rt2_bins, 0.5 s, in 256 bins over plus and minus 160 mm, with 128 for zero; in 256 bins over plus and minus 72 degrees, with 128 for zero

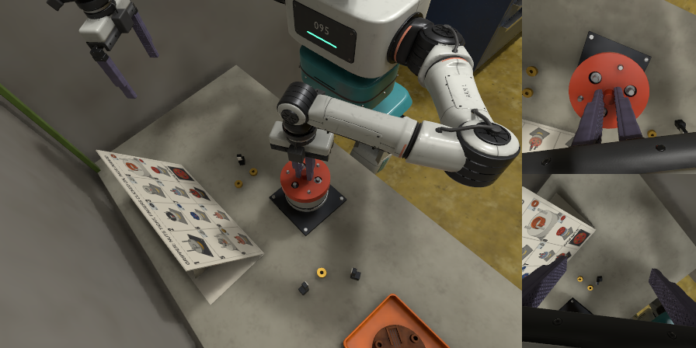R 541 -225 362, 0 0 -100, -82 -58 0, 128. L 395 175 157, 0 0 -100, -46 89 0, 17. Base. Camera 654 481 866, -22 -47 -86, -74 65 -16

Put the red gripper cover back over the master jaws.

0 128 128 128 128 128 128 0 128 128 122 128 128 128 255 128 128 128
